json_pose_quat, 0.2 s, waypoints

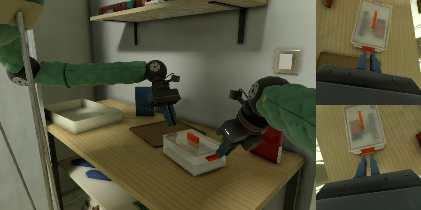R 561 -151 821, 13 56 -82, 97 -23 0, 12. L 622 97 830, -13 -56 -82, -97 23 0, 11. Camera 54 -447 1097, 65 71 -25, 74 -68 -1
{"right": {"position": [0.561, -0.151, 0.821], "rotation": [0.185, -0.748, -0.592, -0.236], "gripper": 0.012}, "left": {"position": [0.622, 0.097, 0.830], "rotation": [0.236, 0.590, -0.749, 0.186], "gripper": 0.011}}

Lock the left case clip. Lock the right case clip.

{"right": {"position": [0.563, -0.147, 0.819]}, "left": {"position": [0.622, 0.102, 0.819], "rotation": [0.237, 0.590, -0.748, 0.188]}}
